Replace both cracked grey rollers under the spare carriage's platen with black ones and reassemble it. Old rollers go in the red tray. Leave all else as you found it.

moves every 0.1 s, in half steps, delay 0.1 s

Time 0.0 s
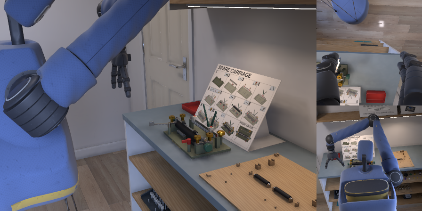C517 R455599635500600499461501592152t500408677i515590678m485590678e509486543

R498498500
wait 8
Rt500501500i500499500m500499500
R498502498t500509500i500491500m500491500
R498506498502500500500t500512500i500488500m500488500
Rt500511499i500489499m500489499
Rt500508499i500490499m500490499
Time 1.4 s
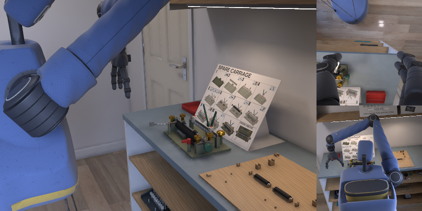C517 R455600635500600500461500592136t500420677i515578678m485578678e510486543

Rt500507500i500489500m500489500
Rt500506500i500488500m500488500
Rt500506500i500488500m500488500
Rt500507500i500488500m500488500
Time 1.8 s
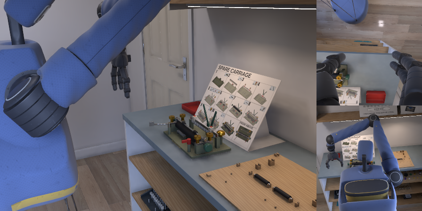C517 R455600635500600500461500592114t500428677i515565678m485565678e510486543

R496498501t500508500i500488500m500488500
Rt500508500i500488500m500488500
Rt500509500i500488499m500488499
Rt500509500i500488493m500488493
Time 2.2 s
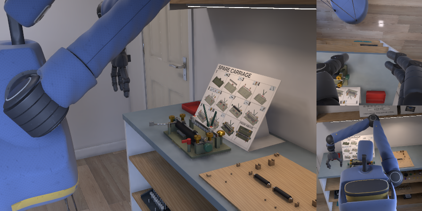C517 R455600635500600500461500592094t500436677i515552678m485552678e510486543

Rt500510500i500488488m500488488
Rt500510500i500487484m500487484
Rt500510498i500489488m500489488
Rt500512491i500490494m500490494 B500504498
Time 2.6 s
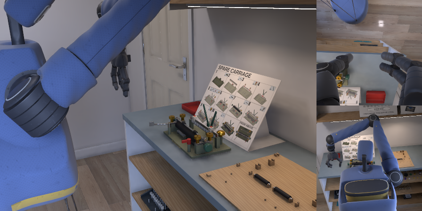C517 R455600635500600500461500592061t500449676i515533662m485533662e510486543

Rt500512486i500491498m500491498 B502514494
R496498503t500512485i500489500m500489500 B503525489
Rt500511490i500495500m500495500 B504536485
Rt500508495i500495500m500495500 B505546481
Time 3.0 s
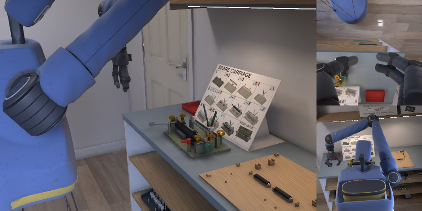C517 R455600642500600500463500593035t500466660i515523660m485523660e507486549

Rt500506499i500497500m500497500 B507556477
Rt500505500 B508562474
Rt500506500 B509566472
Rt500507500 B509568472
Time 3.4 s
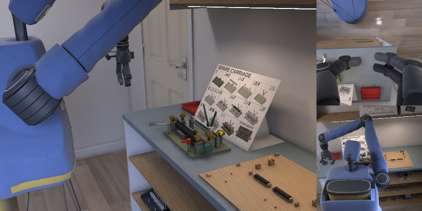C517 R457600658500600500469500595026t500472659i515520660m485520660e504486559

B509569472
Rt500501499i500499499m500499499 B509567472
Rt500502498i500497498m500497498 B508562474
Rt500500499i500499500m500499500 B507555477
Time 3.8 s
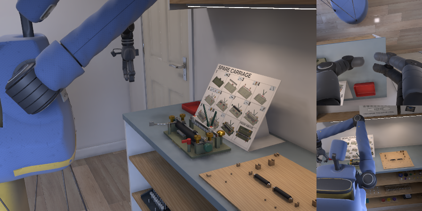C517 R462600681500600500478500598019t500477658i515519659m485519659e500486579

Rt500503499i500498499m500498499 B506548480
Rt500501501i500501501m500501501 B505539484
B503527489
B501515494
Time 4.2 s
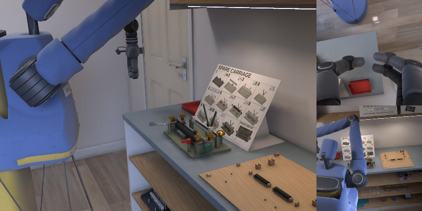C517 R465600692500600500482500598017t500479658i515518659m485518659e498486588

hold
Ri500501500m500501500
hold
hold
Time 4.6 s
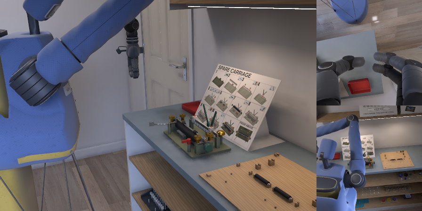C517 R465600693500600500483500599018t500479658i515519660m485519660e498486590

hold
hold
hold
hold
Re510514501
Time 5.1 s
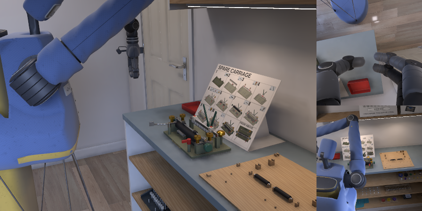C517 R465600693500600500483500599018t500479658i515520660m485520660e498486591

Re523534503
Re533550505
Re533554507
Re532556510
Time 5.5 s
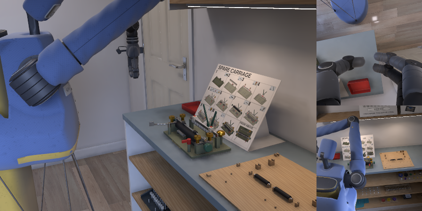C517 R465600693500600500483500599018t500479658i515520660m485520660e503495591

Re530556510
R498500500e528558512
Re520542509
hold
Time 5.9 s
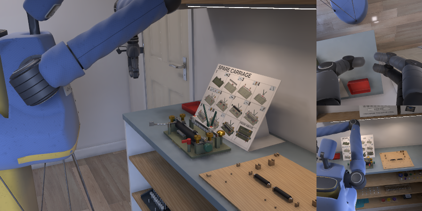C517 R465600693500600501483499599018t500479658i515520660m485520660e509505593

hold
hold
R509502480500490500500e496472472
R524508458500478500500e488438443
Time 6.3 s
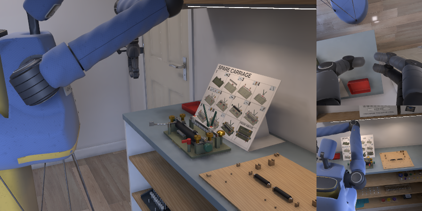C517 R465600693500600500482500598018t500479658i515520660m485520660e508503592

R539510432500468500500e482414416
R546514414500460500500e488426405
R553516407500458500500e507460398
R555518407500456500500e520490400
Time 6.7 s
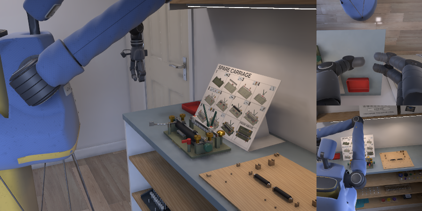C517 R474603678501600500459500591018t500479658i515520660m485520660e506489574

R557518409500456500500e522502402
R553518409498456500500e520504404
R552518410498456500500e517504407
R552518410498454500500e512504405
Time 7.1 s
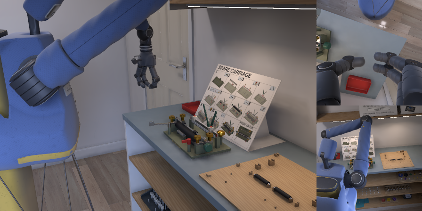C517 R485607661500600500435500576018t500479658i515520660m485520660e509489558

R553518409498454498500e509506406
R553518409500456498500e505508406
R553518409500456498500e501508407
R553516409498456498500e499508409
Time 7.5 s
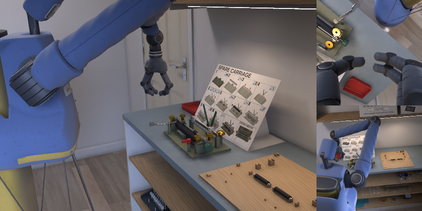C517 R497612639500600501412500548018t500479658i515520660m485520660e511490533

R553516409498456498500e495510412
R553512409498456498500e493510408
R553510409498456498500e489510411
R555508409498454498500e483506412
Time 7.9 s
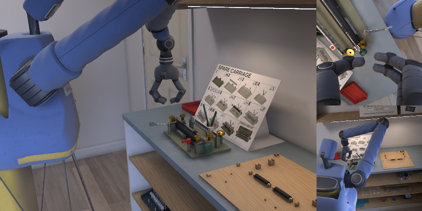C517 R509615620500600500401500517018t500479658i515520660m485520660e509492514

R555506409498454498500e481508412
R553502409498456498500e479510414
R552500412498458498500e476508419
R549500418500460498500e475508429
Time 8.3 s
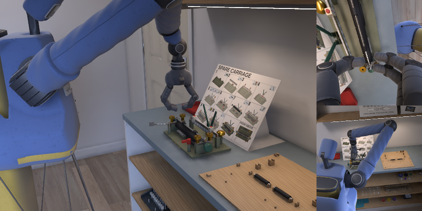C517 R521617600500600500401500485018t500479658i515520660m485520660e504494496

R539500436500468498500
R528498454498476498500
R513498478
R503498495498496500500
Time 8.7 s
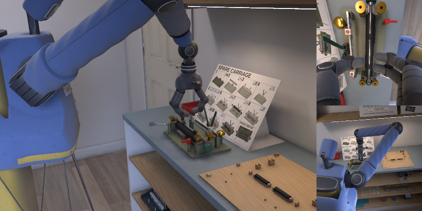C517 R529617588500600500407500464018t500479658i515520660m485520660e501495488

R498498502
hold
hold
hold
R496496503
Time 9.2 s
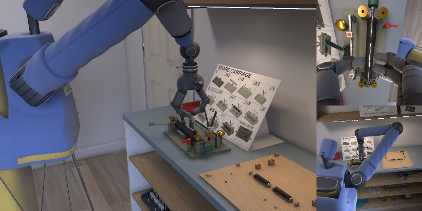C517 R529617587500600500407500464018t500479658i515520660m485520660e501495488

R497496505
hold
hold
hold
R495516505
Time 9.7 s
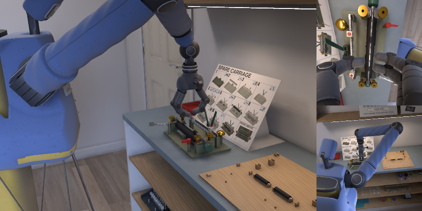C517 R529617588500600500407500464018t500479658i515520660m485520660e501495488

R491534507
R491548509
R491546509e519526507
R491540507e515522506
